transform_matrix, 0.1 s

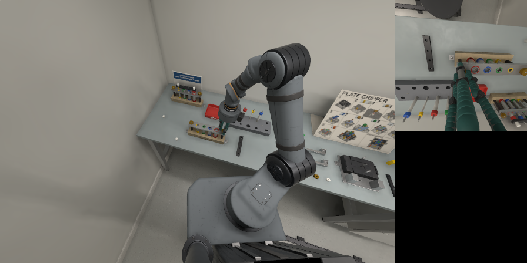R 462 -5 118, 1 0 -100, -43 90 0, 22. Camera 10 165 825, 54 -2 -84, -5 -100 0
matrix: -0.901 -0.434 0.006 0.462 -0.434 0.901 0.003 -0.005 -0.007 0.000 -1.000 0.118; gripper: 0.022

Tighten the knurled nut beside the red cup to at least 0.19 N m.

matrix: -0.899 -0.438 0.006 0.461 -0.438 0.899 0.004 -0.004 -0.007 0.001 -1.000 0.119; gripper: 0.012
